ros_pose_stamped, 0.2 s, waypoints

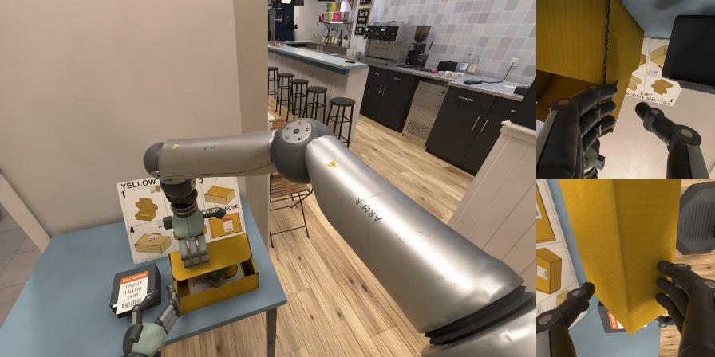R 615 7 200, 1 0 -100, -100 4 -1, 78, tips 0 -49 145, 23 47 146, 0 47 147, -23 47 147. L 561 116 114, 94 -35 -4, 35 94 -4, 24, tips 0 22 145, 23 -19 146, 0 -20 146, -23 -20 146. Base. Camera 133 -31 734, 78 -29 -56, -35 -94 0
right_pose: {position: {x: 0.6145, y: 0.0072, z: 0.2003}, orientation: {x: -0.694, y: 0.720, z: -0.003, w: 0.006}}
right_gripper: {position: 0.0777}
right_thumb: {thumb_x: 0.0000, thumb_y: -0.0487, thumb_z: 0.1447}
right_index: {index_x: 0.0230, index_y: 0.0466, index_z: 0.1464}
right_middle: {middle_x: 0.0000, middle_y: 0.0467, middle_z: 0.1469}
right_ring: {ring_x: -0.0230, ring_y: 0.0466, ring_z: 0.1467}
left_pose: {position: {x: 0.5610, y: 0.1164, z: 0.1139}, orientation: {x: 0.113, y: 0.714, z: -0.138, w: 0.677}}
left_gripper: {position: 0.0239}
left_thumb: {thumb_x: 0.0000, thumb_y: 0.0216, thumb_z: 0.1448}
left_index: {index_x: 0.0230, index_y: -0.0192, index_z: 0.1458}
left_middle: {middle_x: 0.0000, middle_y: -0.0200, middle_z: 0.1463}
left_ring: {ring_x: -0.0230, ring_y: -0.0201, ring_z: 0.1462}
base: {forward: 0.0000, left: 0.0000, turn_left: 0.000}

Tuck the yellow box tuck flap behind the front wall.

right_pose: {position: {x: 0.6196, y: 0.0083, z: 0.1861}, orientation: {x: -0.694, y: 0.720, z: 0.017, w: -0.014}}
right_gripper: {position: 0.0769}
right_thumb: {thumb_x: 0.0000, thumb_y: -0.0490, thumb_z: 0.1446}
right_index: {index_x: 0.0230, index_y: 0.0465, index_z: 0.1461}
right_middle: {middle_x: 0.0000, middle_y: 0.0464, middle_z: 0.1467}
right_ring: {ring_x: -0.0230, ring_y: 0.0450, ring_z: 0.1468}
left_pose: {position: {x: 0.5607, y: 0.1163, z: 0.1076}, orientation: {x: 0.119, y: 0.717, z: -0.132, w: 0.674}}
left_gripper: {position: 0.0245}
left_thumb: {thumb_x: 0.0000, thumb_y: 0.0220, thumb_z: 0.1449}
left_index: {index_x: 0.0230, index_y: -0.0242, index_z: 0.1478}
left_middle: {middle_x: 0.0000, middle_y: -0.0202, middle_z: 0.1463}
left_ring: {ring_x: -0.0230, ring_y: -0.0200, ring_z: 0.1463}
base: {forward: 0.0001, left: -0.0002, turn_left: 0.000}
